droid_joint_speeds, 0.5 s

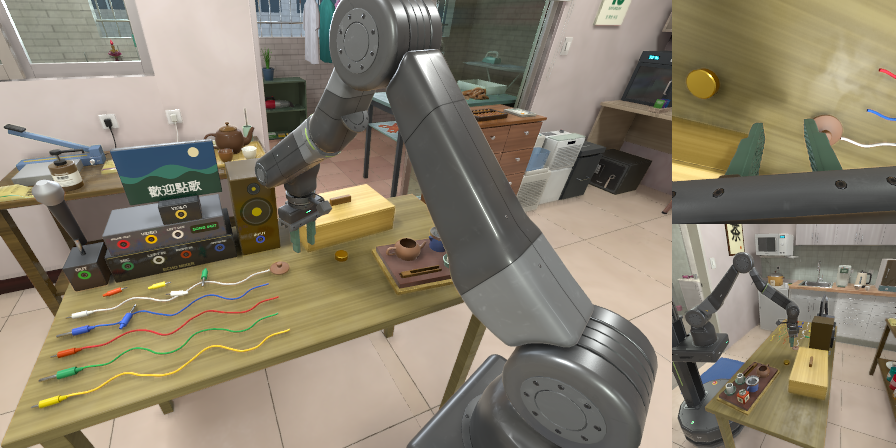R joints -4 52 73 -1 55 -3, 640 -27 82, 0 -1 -100, -13 99 -1, 39. Torso joints 449. Base. Camera 71 342 574, 65 -54 -54, -63 -77 1

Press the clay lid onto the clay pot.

[-0.17, 0.17, -0.21, 0.01, 0.03, 0.20, 0.65, 0.000, 0.000, 0.000, 0.000]
